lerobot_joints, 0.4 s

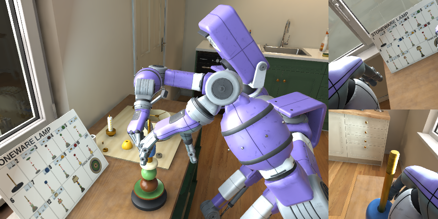R joints 122 44 -82 112 92 -55 41, 482 2 233, -25 32 -91, 81 59 -1, 27, tips 15 17 124, 15 74 125, 6 44 63, -10 42 56. L joints 111 55 -36 109 83 -102 22, 493 230 362, 0 0 -100, -91 42 0, 96, tips 15 12 123, 21 -106 124, 4 -106 125, -13 -107 122. Torso joints 372. Base. Camera 675 669 722, -31 -84 -44, -94 34 3
{"right_j1.pos": 122.1, "right_j2.pos": 43.8, "right_j3.pos": -82.2, "right_j4.pos": 111.7, "right_j5.pos": 91.6, "right_j6.pos": -55.1, "right_j7.pos": 40.9, "right_grip.pos": 28, "right_thumb_x.pos": 14.7, "right_thumb_y.pos": 17.3, "right_thumb_z.pos": 124.2, "right_index_x.pos": 14.8, "right_index_y.pos": 74.1, "right_index_z.pos": 125.1, "right_middle_x.pos": 6.2, "right_middle_y.pos": 44.5, "right_middle_z.pos": 63.2, "right_ring_x.pos": -9.9, "right_ring_y.pos": 42.4, "right_ring_z.pos": 56.0, "left_j1.pos": 111.4, "left_j2.pos": 54.5, "left_j3.pos": -35.8, "left_j4.pos": 108.9, "left_j5.pos": 83.0, "left_j6.pos": -102.3, "left_j7.pos": 22.4, "left_grip.pos": 100, "left_thumb_x.pos": 15.1, "left_thumb_y.pos": 12.0, "left_thumb_z.pos": 123.1, "left_index_x.pos": 21.1, "left_index_y.pos": -105.7, "left_index_z.pos": 124.2, "left_middle_x.pos": 4.0, "left_middle_y.pos": -106.2, "left_middle_z.pos": 125.3, "left_ring_x.pos": -12.5, "left_ring_y.pos": -106.9, "left_ring_z.pos": 121.5, "t1.pos": 372.4, "forward.pos": 0.0, "left.pos": 0.0, "turn_left.pos": 0.0}

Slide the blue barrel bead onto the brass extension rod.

{"right_j1.pos": 121.9, "right_j2.pos": 43.8, "right_j3.pos": -82.3, "right_j4.pos": 111.7, "right_j5.pos": 91.4, "right_j6.pos": -55.0, "right_j7.pos": 40.9, "right_grip.pos": 13, "right_thumb_x.pos": 15.7, "right_thumb_y.pos": 22.3, "right_thumb_z.pos": 125.2, "right_index_x.pos": 15.8, "right_index_y.pos": 73.1, "right_index_z.pos": 127.1, "right_middle_x.pos": 6.2, "right_middle_y.pos": 44.5, "right_middle_z.pos": 64.2, "right_ring_x.pos": -9.9, "right_ring_y.pos": 43.4, "right_ring_z.pos": 56.0, "left_j1.pos": 111.3, "left_j2.pos": 54.5, "left_j3.pos": -35.8, "left_j4.pos": 108.9, "left_j5.pos": 83.0, "left_j6.pos": -102.3, "left_j7.pos": 22.4, "left_grip.pos": 100, "left_thumb_x.pos": 15.1, "left_thumb_y.pos": 12.0, "left_thumb_z.pos": 123.1, "left_index_x.pos": 21.1, "left_index_y.pos": -105.7, "left_index_z.pos": 124.2, "left_middle_x.pos": 4.0, "left_middle_y.pos": -106.2, "left_middle_z.pos": 125.3, "left_ring_x.pos": -12.5, "left_ring_y.pos": -106.9, "left_ring_z.pos": 121.5, "t1.pos": 372.4, "forward.pos": 0.0, "left.pos": 0.0, "turn_left.pos": 0.0}
